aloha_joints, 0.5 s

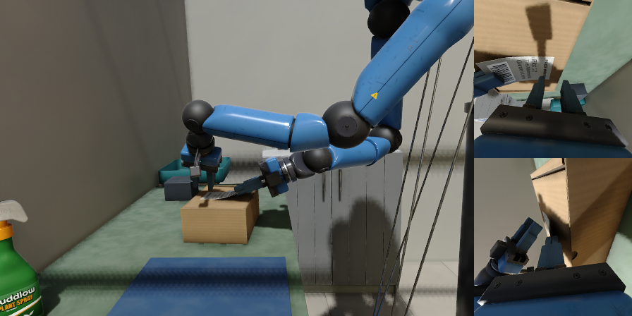R joints -40 -4 98 -56 -42 -25, 543 7 103, 94 6 -33, -33 4 -94, 0. L joints -11 33 69 -149 89 93, 642 -9 122, 10 -55 -83, 97 -13 21, 33. Torso joints 677. Base. Camera 479 854 329, 8 -98 -16, -100 -7 -6
[-0.188, 0.581, 1.203, -2.595, 1.545, 1.623, 0.35, -0.691, -0.078, 1.710, -0.971, -0.731, -0.445, 0.00, 0.677, 0.000, 0.000, 0.000]

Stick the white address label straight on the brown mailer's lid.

[-0.190, 0.587, 1.142, -2.595, 1.504, 1.583, 0.35, -0.690, -0.078, 1.708, -0.971, -0.729, -0.444, 0.15, 0.677, 0.000, 0.000, 0.000]
